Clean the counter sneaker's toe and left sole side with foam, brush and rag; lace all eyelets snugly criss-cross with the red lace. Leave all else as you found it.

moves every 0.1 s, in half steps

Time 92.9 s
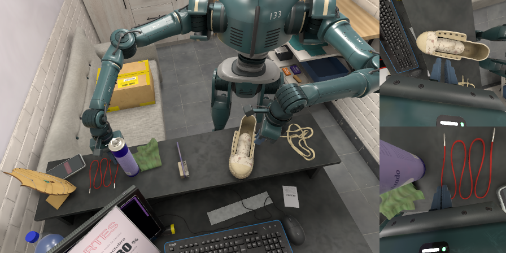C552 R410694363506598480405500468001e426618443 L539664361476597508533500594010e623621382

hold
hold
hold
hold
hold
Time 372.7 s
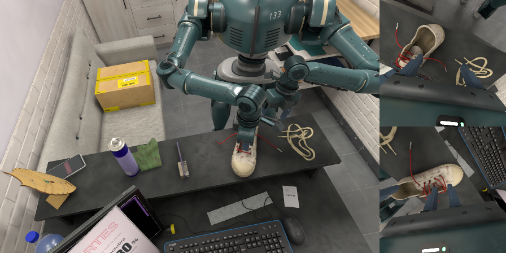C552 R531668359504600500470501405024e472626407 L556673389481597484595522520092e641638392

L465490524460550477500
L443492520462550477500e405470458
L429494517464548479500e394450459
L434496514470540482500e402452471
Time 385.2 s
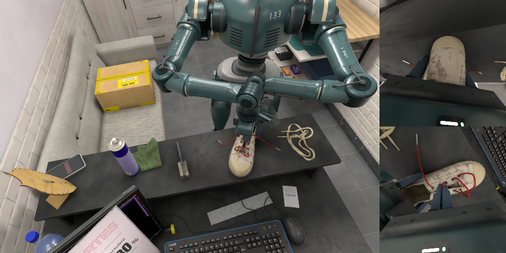C552 R533678371503600498465499406002e466633410 L537692385487590458596500470067e615637383

R500504500
hold
hold
R500504500
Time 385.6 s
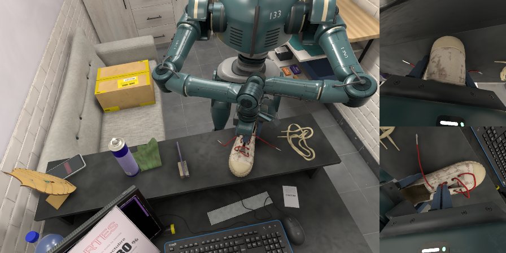C552 R533679371503600498465499406002e466633410 L537692385487590458596500470067e615637383

hold
hold
hold
hold
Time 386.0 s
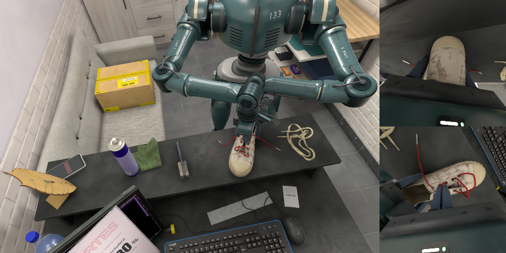C552 R533679371503600498465499406002e466633410 L537692385487590458596500470067e615637383

hold
R496496488
R491490477
R489486471
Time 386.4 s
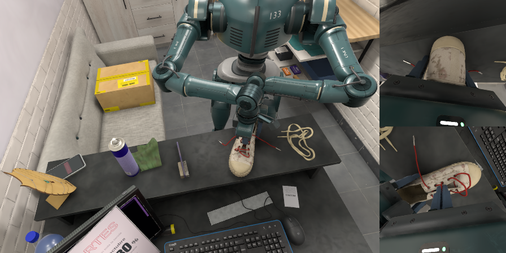C552 R532678369503600498465499406002e467632409 L537692385487590458596500470067e615637383

R491482472
R489480471
R488480469
R489480471
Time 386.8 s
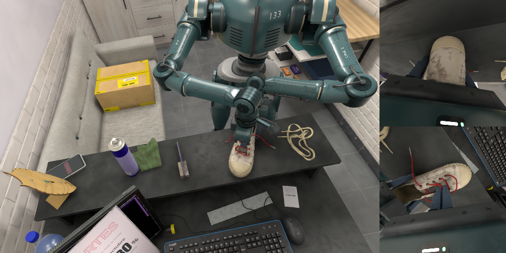C552 R530674363504600499465500406002e468630408 L536692385487590457596500470067e615637383

R492482474
R496486483498500501500
R497492492
hold
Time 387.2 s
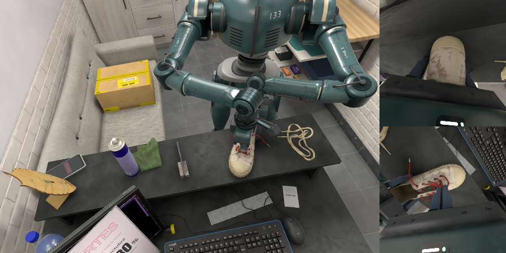C552 R529672360503600499466500406002e469628408 L537692385487590458595500470067e615637383

hold
hold
hold
hold
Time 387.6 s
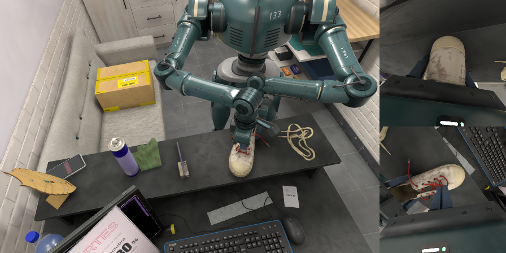C552 R529672360503600498465500406002e469628408 L536692385487590458595500470067e615637383

hold
R499498498
R498496494
R496494491
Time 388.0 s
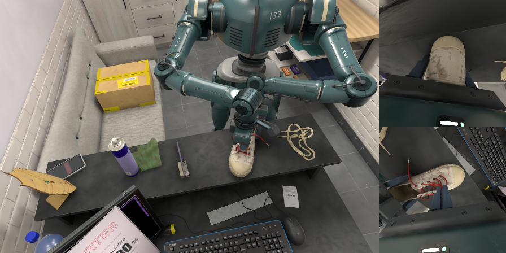C552 R529672360503600499465500406002e469628408 L536692385487590458595500470067e615637383

R496492488
R496490488
R498490490
R496492488
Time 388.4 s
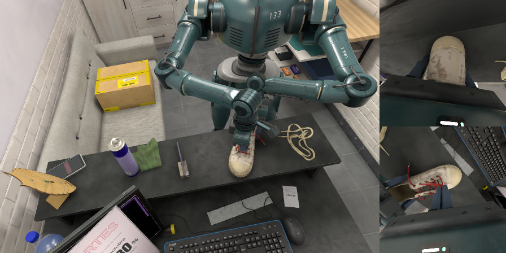C552 R528671358503600499465500406002e470627407 L536692385487590458595500470067e615637383

R496492488
R495490489
R495490489
R496490488
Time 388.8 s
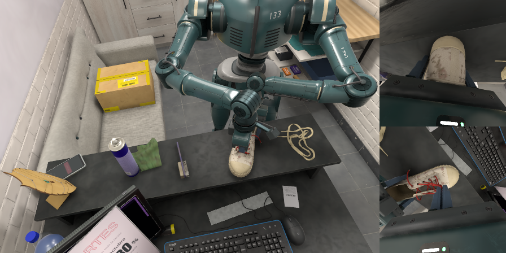C552 R527670356503600499466500406002e471626407 L536692385487589457596500470067e615637383

R496490488
R495490486
R495490486
R495488486
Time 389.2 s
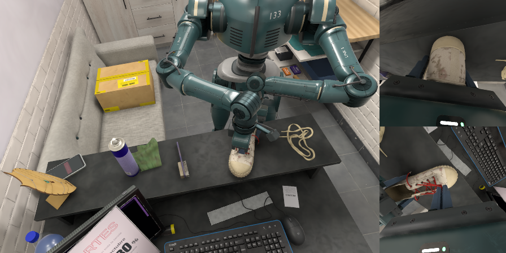C552 R527669354503600499466500406002e472625407 L536692384486589457596500471067e615637383

R493486486
R494486485
R495486486
hold
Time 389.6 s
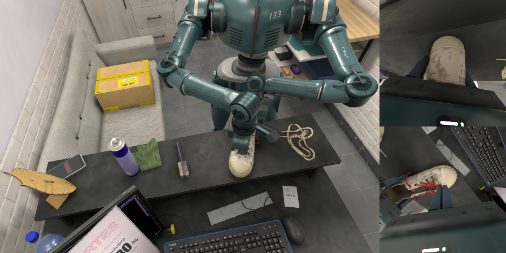C552 R527668353503600500466501406002e472625406 L536691384486589456596501471067e615636383

hold
hold
hold
hold
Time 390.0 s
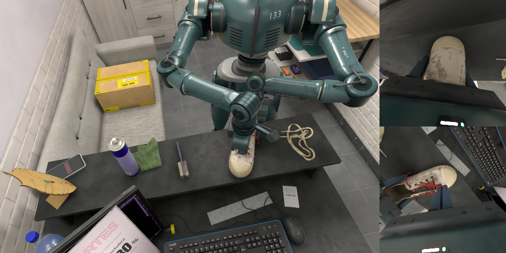C552 R527668353503600500466501406002e472625406 L536691384486589456596501471067e615636383

R494502487
R492516481
R492522478
R492524478
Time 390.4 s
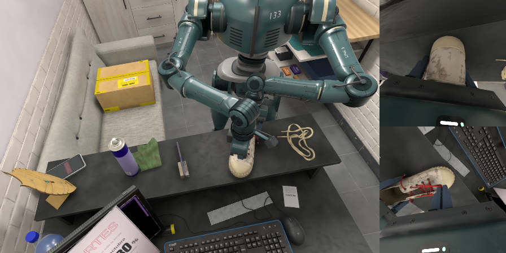C552 R526672351503600500466501406002e473626406 L536692384487589457596500471067e615637383

R492526481
R491528484
R493526483
R493524483
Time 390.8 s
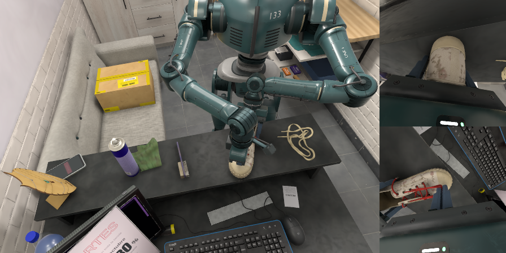C552 R525679348504600500466501406002e474629406 L536692384487590458596500471067e615637383

R494516487
hold
hold
hold
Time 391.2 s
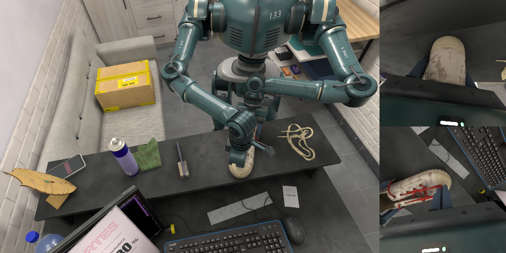C552 R525681348504600499466501406002e475630406 L536692384487590458596500471067e615637383

hold
hold
R494498492
R494500487
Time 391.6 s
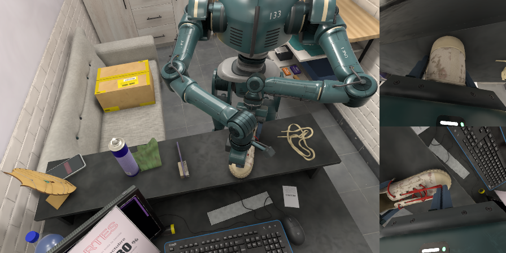C552 R525681348504600499466501406002e475630406 L536692384487590458596500471067e615637383

R493500483
R492498481
R489498481
R489498481
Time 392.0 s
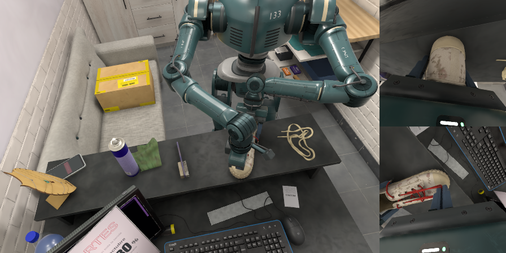C552 R524681346504600500466501406002e476629406 L536692384487590458596500471067e615637383

R489498481
R488498479
R500500500500500500500 L500500500500500500500
R499498503496500501500
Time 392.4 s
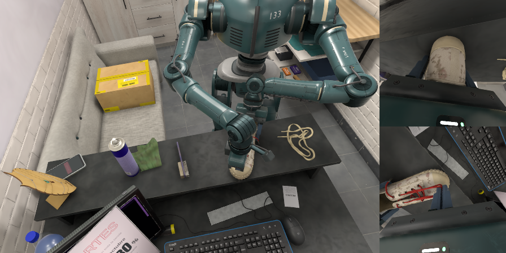C552 R524681346504600500466502406002e477629406 L536692383487590458596500471067e615636383

hold
hold
hold
hold
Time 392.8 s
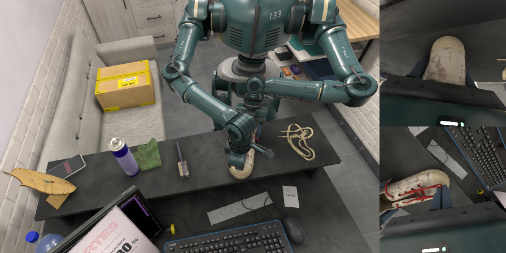C552 R524681346504600499466500406002e476629406 L536692383487590458596500471067e615636383

R499498498
R497498495498498501500
R494498492498494501500
R494498487498492501500
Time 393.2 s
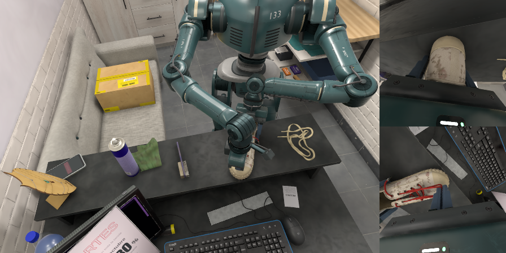C552 R524681345504600499468500405002e476629406 L536692383487590458596500471067e615636383

R494498485498492501500
R493498483498492501500
R490498482496490501500
R489496481496490501500
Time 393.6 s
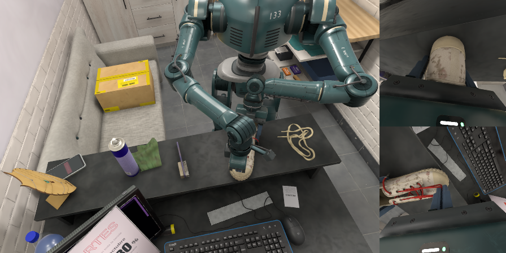C552 R524681344504600500474501403002e478629405 L536692382487590458596500472067e615636383

R487496477496492501500
R486496476495492503500
R485496474494492502500
R485494474494492502500
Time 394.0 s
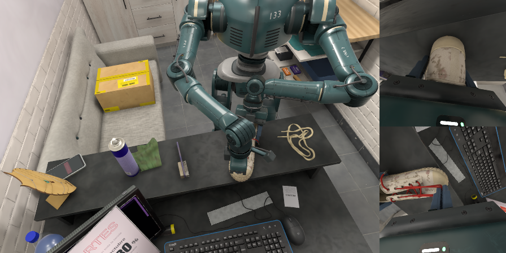C552 R523681342505600502481503402003e480628405 L536692381488590458596500472067e615636383

R499500503500502500500 L501500502500500500500
R501500504
L501500504
hold
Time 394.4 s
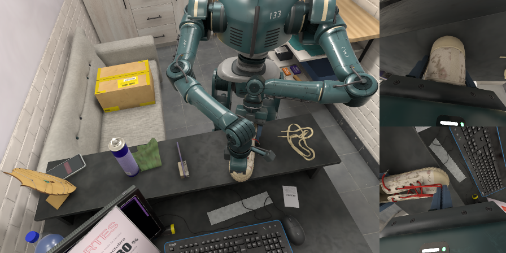C552 R524681343505600502480503402002e480628405 L536692381488590458596500472067e615636383

R499500498498500501500
hold
R500498500498502501500
R501498504500512500500
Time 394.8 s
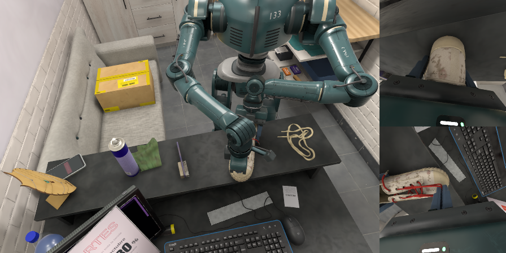C552 R524680343504600501478502402002e479628405 L536692381488590458596500472067e615636383

R502496510500522500500
R505496514500524500500
R505498511500518500518 L500500500500500500521
R503500508500510500500
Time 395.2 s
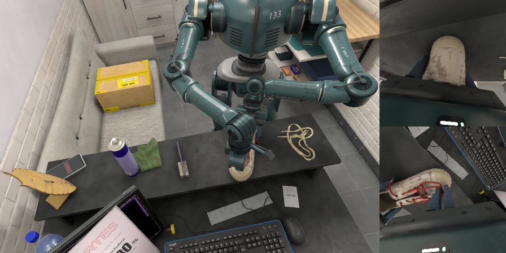C552 R524680345505600500464502407012e477629406 L536692381488590458596500472072e615636383

hold
hold
hold
hold
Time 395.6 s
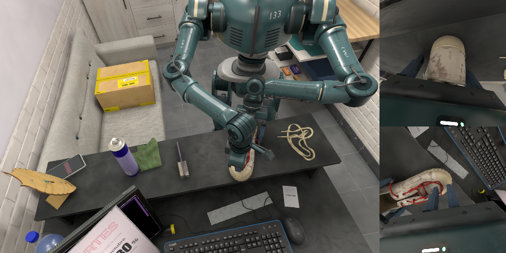C552 R524680346504600500463502407020e477629406 L536692381488590458596500472088e615636383

hold
hold
hold
hold
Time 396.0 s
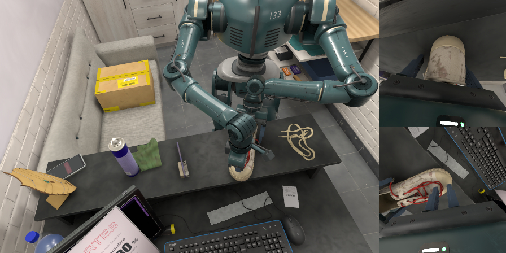C552 R524680346504600500463502407020e477629406 L536692381488590458596500472088e615636383

R498478504 L502476506500500500504
R495458511501500497494 L506450513
R494452531495500486500 L516428516500502500500
R495462552488498472500 L529418514501504502460
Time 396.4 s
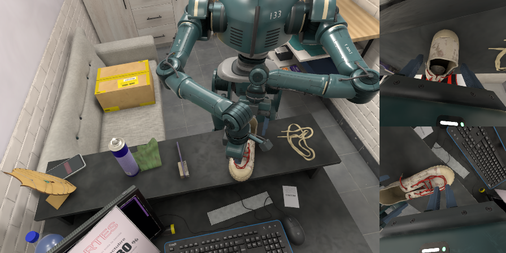C552 R524673349509600499463502407014e471627407 L538683384487590458596500471092e616631382

R497478573483498458500 L537426504509496506460
R502494584480498450500 L538446495520482511460
R504500587481498448500 L525474487529468514460
R502498584481496448500 L510494486534458518460
